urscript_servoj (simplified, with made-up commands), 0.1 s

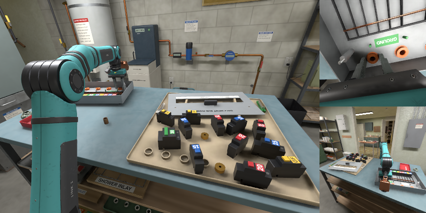R joints -39 27 68 0 84 6, 734 543 913, 0 0 -100, -54 84 0, 39. Base. Camera 191 -280 1268, 66 57 -49, 63 -78 -6
servoj([-0.6786, 0.4729, 1.1913, 0.0026, 1.4738, 0.1091])
rq_move(166)
set_base([0.000, 0.000, 0.0000])

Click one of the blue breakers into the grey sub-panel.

servoj([-0.6777, 0.4745, 1.1281, 0.0024, 1.5354, 0.1085])
set_base([0.000, 0.000, -0.0001])
